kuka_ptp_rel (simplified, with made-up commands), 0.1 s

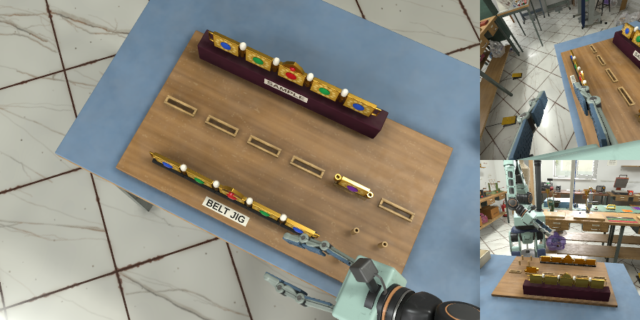R joints 30 24 18 128 70 49 38, 466 119 210, 28 75 -61, 94 -35 0, 59. Torso joints 436. Base. Camera 408 189 1039, 25 3 -97, 12 -99 0

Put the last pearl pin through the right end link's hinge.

PTP_REL {A1 0.00, A2 -0.26, A3 0.04, A4 0.26, A5 0.10, A6 0.01, A7 -0.02}
